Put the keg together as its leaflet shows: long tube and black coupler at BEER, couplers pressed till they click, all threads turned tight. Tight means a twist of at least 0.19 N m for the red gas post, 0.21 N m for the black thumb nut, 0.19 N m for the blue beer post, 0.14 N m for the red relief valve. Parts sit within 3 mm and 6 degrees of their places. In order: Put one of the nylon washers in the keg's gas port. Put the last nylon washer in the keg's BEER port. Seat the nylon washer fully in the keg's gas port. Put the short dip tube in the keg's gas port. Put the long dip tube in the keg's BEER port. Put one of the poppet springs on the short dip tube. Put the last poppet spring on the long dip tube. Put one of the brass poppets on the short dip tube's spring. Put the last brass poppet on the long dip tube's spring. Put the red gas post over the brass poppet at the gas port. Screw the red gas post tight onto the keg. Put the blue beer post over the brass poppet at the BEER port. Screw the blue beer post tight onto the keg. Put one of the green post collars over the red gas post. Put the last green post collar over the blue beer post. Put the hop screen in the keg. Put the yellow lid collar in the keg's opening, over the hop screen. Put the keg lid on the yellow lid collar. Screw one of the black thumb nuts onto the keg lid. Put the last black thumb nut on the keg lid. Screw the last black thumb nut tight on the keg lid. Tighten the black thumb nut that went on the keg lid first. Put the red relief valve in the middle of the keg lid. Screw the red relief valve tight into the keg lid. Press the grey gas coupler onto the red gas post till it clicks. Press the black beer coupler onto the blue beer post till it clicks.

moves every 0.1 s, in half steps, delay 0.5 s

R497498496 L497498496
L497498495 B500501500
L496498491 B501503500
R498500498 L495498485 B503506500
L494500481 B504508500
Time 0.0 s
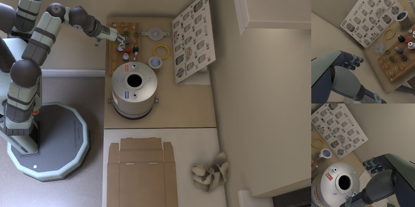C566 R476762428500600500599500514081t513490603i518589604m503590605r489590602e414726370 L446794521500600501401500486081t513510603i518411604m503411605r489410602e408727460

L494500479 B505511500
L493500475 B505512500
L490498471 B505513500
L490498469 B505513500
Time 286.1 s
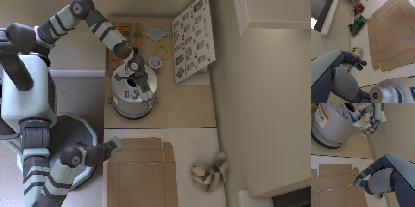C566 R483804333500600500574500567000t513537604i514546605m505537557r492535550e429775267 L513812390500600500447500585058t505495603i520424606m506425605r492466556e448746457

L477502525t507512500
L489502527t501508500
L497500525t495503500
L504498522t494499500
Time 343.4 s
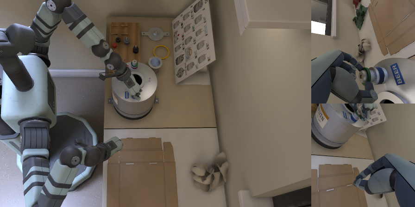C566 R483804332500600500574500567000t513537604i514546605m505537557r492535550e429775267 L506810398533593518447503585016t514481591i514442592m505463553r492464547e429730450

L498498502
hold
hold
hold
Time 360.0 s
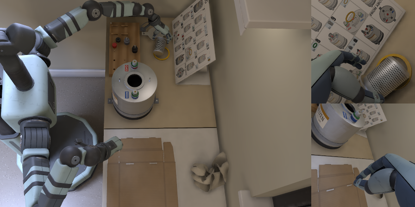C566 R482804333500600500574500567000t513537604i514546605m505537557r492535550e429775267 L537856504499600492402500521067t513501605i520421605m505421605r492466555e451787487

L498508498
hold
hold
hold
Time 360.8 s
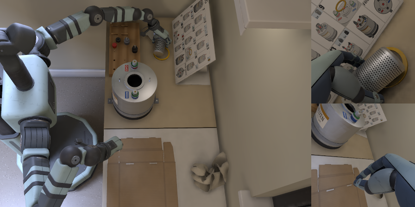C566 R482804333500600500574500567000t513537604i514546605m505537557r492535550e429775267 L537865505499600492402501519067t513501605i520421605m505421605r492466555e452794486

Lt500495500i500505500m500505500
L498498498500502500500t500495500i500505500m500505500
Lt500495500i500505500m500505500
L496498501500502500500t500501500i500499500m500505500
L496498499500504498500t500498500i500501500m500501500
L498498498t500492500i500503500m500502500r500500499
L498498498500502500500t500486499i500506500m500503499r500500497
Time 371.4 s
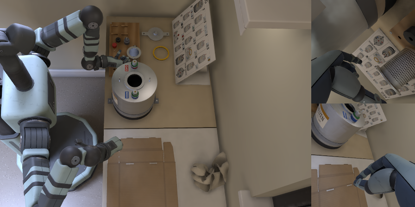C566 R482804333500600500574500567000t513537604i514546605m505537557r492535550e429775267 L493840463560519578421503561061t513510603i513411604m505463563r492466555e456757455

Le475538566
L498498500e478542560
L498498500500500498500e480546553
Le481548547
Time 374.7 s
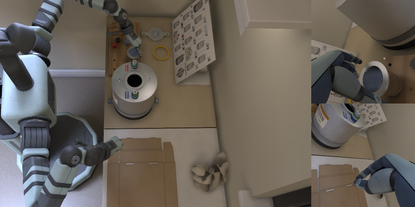C566 R482804333500600500574500567000t513537604i514546605m505537557r492535550e429775267 L500842475500600500421500561061t513510603i513411604m505464563r492466555e418777508

hold
L498500500
L498506500
L500514500
L502518500
L500516500
L498512500
L498508500
hold
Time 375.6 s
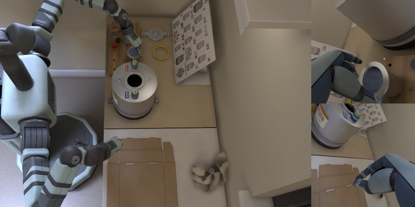C566 R482804333500600500574500567000t513537604i514546605m505537557r492535550e429775267 L500843475500600500421500561061t513510603i513411604m505464563r492466555e418778508

hold
hold
hold
Lt500494501i500508501
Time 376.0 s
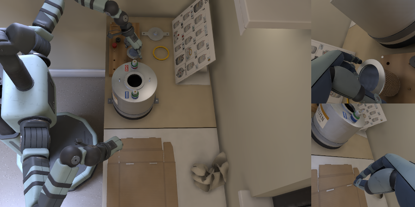C566 R482804333500600500574501567000t513537604i514546605m505537557r492535550e429775267 L501846475500600500421500561061t513510603i513411604m505464563r492466555e419779508

L500498498t500491501i500510501
Lt500492501i500509501
L498500498500502500500t500494500i500507500
L498500500t500498501i500505501
L498498500500502500500t500493501i500509501m500500498r500500499
Lt500490501i500510501m500500497r500500498
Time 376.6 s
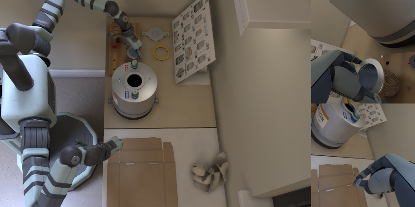C566 R482804333500600500574500567000t513537604i514546605m505537557r492535550e429775267 L501846475500600500421500561055t513507604i513416605m505464563r492466555e419779508

L498500500500502500500t500489501
Li500510501m500500497r500500498
L498498498500502500500m500500497r500500498
Lr500500498
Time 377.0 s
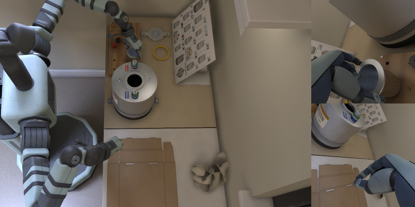C566 R482804333500600500574500567000t513537604i514546605m505537557r492535550e429775267 L501846475500600500422500562049t513504604i513422605m505463562r492466555e419779508

Lm500500497r500500498
hold
Lm500500497r500500498
L498496500
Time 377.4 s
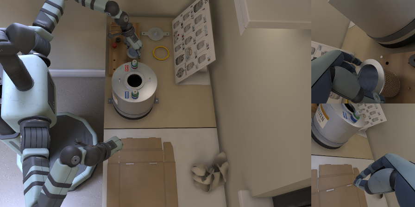C566 R482804333500600500574500567000t513537604i514546605m505537557r492535550e429775267 L501847475500600500422500563047t513502604i513422605m505463559r492466553e420779508

L498478500
L498456500m500499498r500499498
L499430496
L498412492
L497400484
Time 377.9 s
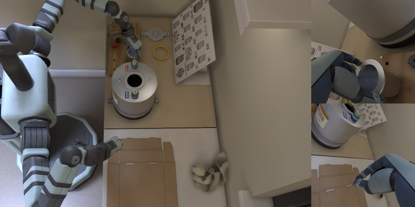C566 R482804333500600500574501567000t513537604i514546605m505537557r492535550e429775267 L501846475500600500423500564047t513502604i513422605m505463555r492466550e420779508

L497394478502500500500r500499499
L500394469502498500500
L500396461
L500400453e516454468
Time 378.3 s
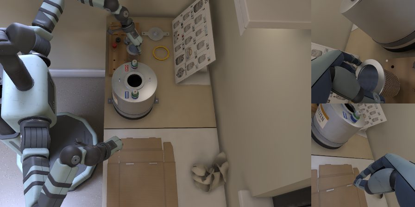C566 R482804333500600500574501567000t513537604i514546605m505537557r492535550e429775267 L501833474500600500423500564048t513502604i513422605m505462553r492465548e418773507

L499402447e519452463
L500406441500498502500e520448457
L500410433e520446451
L501418426500498500500e522450448
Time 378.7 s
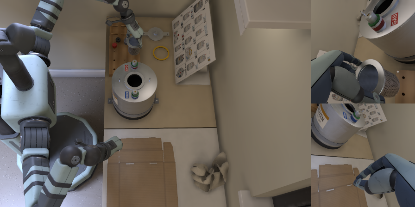C566 R482804333500600500574500567000t513537604i514546605m505537557r492535550e429775267 L501810467500600500422500563048t513502604i513422605m505462553r492464547e419763503

L502426420e523454444
L502442410e525460442
L502460402e527468441
L501488398500498500500e532480448
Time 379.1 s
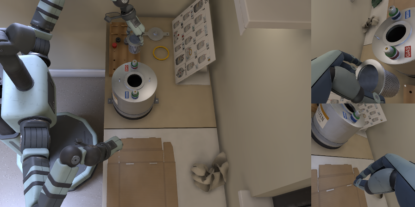C566 R482804333500600500574501567000t513537604i514546605m505537557r492535550e429775267 L502792456500600500422500562048t513502604i513422605m505462553r492464547e422754496

L502518402e535494460
L501548424e535510481
L499566453500500498500e529524500
L498564480
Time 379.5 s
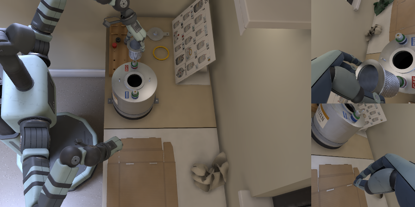C566 R482804333500600500574501567000t513537604i514546605m505537557r492535550e429775267 L503776435500600500422500562048t513502604i513422605m505462553r492464547e428743481

L497546495
L496524501
hold
hold
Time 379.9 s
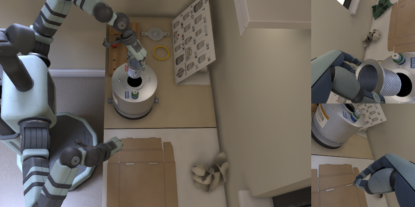C566 R483804332500600500574500567000t513537604i514546605m505537557r492535550e429775267 L504783418499600500421499561048t513502604i513422605m505462553r492464547e433742476

hold
hold
hold
hold
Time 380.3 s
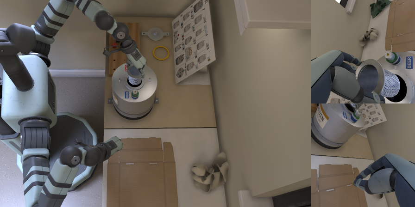C566 R482804333500600500574500567000t513537604i514546605m505537557r492535550e429775267 L504792416500600500421500561048t513502604i513422605m505462553r492464547e436746478

L497498505
hold
hold
hold
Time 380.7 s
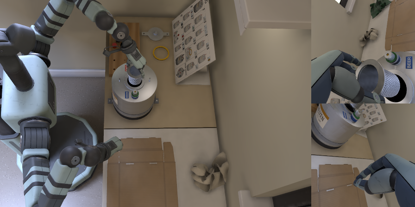C566 R482804333500600500574500567000t513537604i514546605m505537557r492535550e429775267 L504792416500600500421500561048t513502604i513422605m505462553r492464547e436747478

L497508505
L495518507
L495528507
L496534503
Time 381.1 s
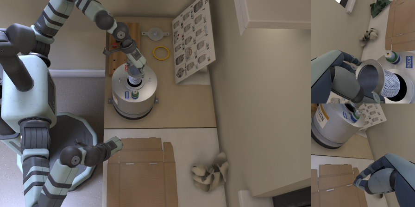C566 R482804333500600500574500567000t513537604i514546605m505537557r492535550e429775267 L504791417500600500421500561048t513502604i513422605m505462553r492464547e436747478

L496546503
L496556501
L496556501
L498550500
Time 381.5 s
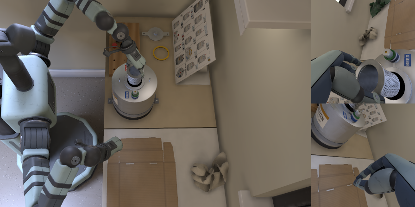C566 R482804333500600500574500567000t513537604i514546605m505537557r492535550e429775267 L504795418500600500421500561048t513502604i513422605m505462553r492464547e436748480

L498534502
L498522502t499490501
L496510501
hold
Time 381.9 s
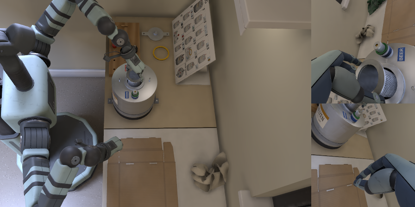C566 R482804333500600500574500567000t513537604i514546605m505537557r492535550e429775267 L504805418500600501421500561048t513502604i513422605m505462553r492464547e437751482

hold
hold
hold
L500502502t501492501i501507500
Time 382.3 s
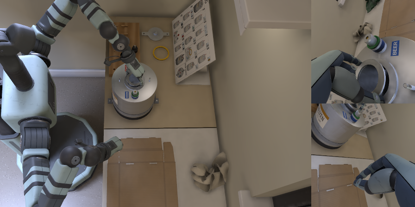C566 R482804333500600500574500567000t513537604i514546605m505537557r492535550e429775267 L504813418500600500421500561048t512502604i513422605m505462553r492464547e439755483

L500504502t501494501i501506500m500500501r500501501
L500504502t501495501i500505500m500500503r500501502
L500502502t501496501i500504501m500501504r500501503
Lt501496501r500501503
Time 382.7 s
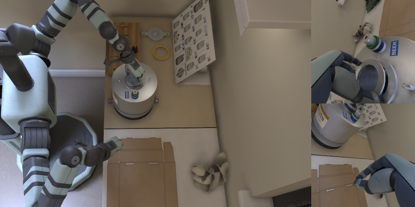C566 R482804333500600500574500567000t513537604i514546605m505537557r492535550e429775267 L504813418500600500421500561048t512502604i513422605m505462553r492464547e439755483

Lt501497501i500503501m500501503r500501503
Lt500497500
Lm500500502r500500502
L496500501m500500502
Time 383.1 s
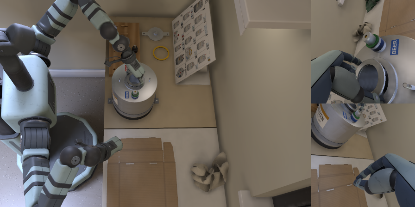C566 R483804333500600500574500567000t513537604i514546605m505537557r492535550e429775267 L504814418500600501421500561048t512503604i513422605m505463555r492465549e440755483

Lt500498500
L496502501r500500501e505510505
hold
Lt500497501m500500501
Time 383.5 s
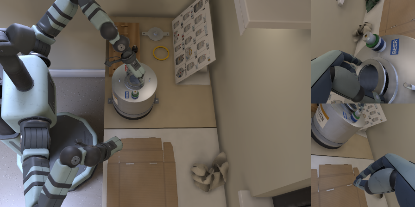C566 R482804333500600500574500567000t513537604i514546605m505537557r492535550e429775267 L504814418500600501421500561048t513503604i513421605m505464558r492466552e440755483

Li500503500
hold
Lt500498500i500502500
Lt500499500i500501500
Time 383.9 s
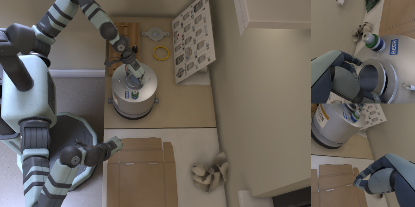C566 R482804333500600500574500567000t513537604i514546605m505537557r492535550e429775267 L504814418500600500421500561049t513504604i513421605m505464560r492466553e440756484

L496500501500498500500t500501500i500500501
Li500499500
L498498500500498500500t500501500
Lt500502500i500499500
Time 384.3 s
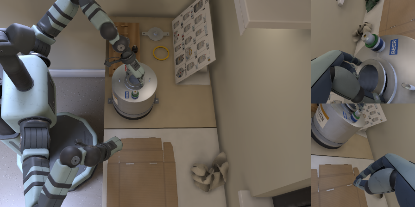C566 R482804333500600500574500567000t513537604i514546605m505537557r492535550e429775267 L504814418500600500421500561049t513503604i513421605m505464560r492466553e440757484

L498500502500498500500t500504500i500496500
Lt500506499i500492499r500500501
L496496503500498500500i500491498m500500501
L498486500i500493497r500500502
